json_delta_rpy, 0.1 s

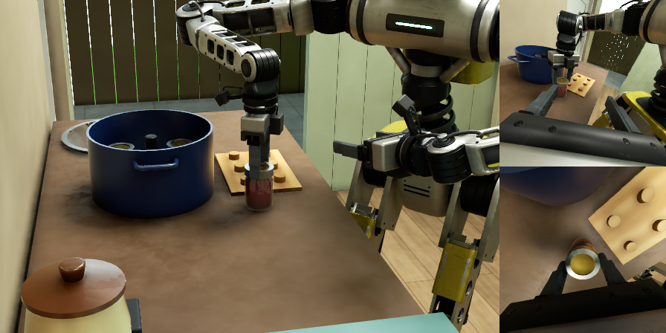R 305 -218 86, 0 0 -100, -92 -38 0, 58. L 304 9 191, -34 -92 -17, -94 34 0, 88. Base. Camera 1369 592 637, -73 -57 -38, -62 79 0

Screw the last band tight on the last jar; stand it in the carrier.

{"right": {"grip": 0.47}}
